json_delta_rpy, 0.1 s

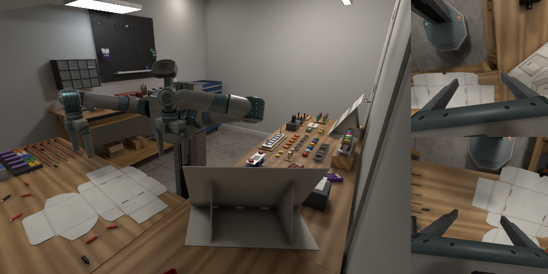R 604 -45 140, 0 0 -100, 0 100 0, 128. L 429 383 162, 0 0 -100, 0 100 0, 128. Base. Camera 1009 986 569, -75 -55 -36, -59 81 -1

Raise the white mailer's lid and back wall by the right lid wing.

{"right": {"position": {"x": 1.3, "y": -0.1, "z": -0.9}}, "left": {"position": {"x": 1.4, "y": -0.1, "z": -0.6}}}
